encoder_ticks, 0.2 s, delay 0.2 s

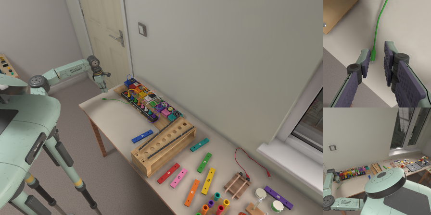R joints -32 101 89 84 75 86 35, 796 -131 117, 1 -12 -99, -100 -6 0, 22. Torso joints 571. Base. Camera -392 -653 1108, 71 5 -70, 7 -100 -1
1679,3201,3062,3001,2899,3028,2449,22,571,0,0,2048

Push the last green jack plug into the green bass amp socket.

1687,3187,3118,2986,2953,3041,2550,22,571,0,0,2048
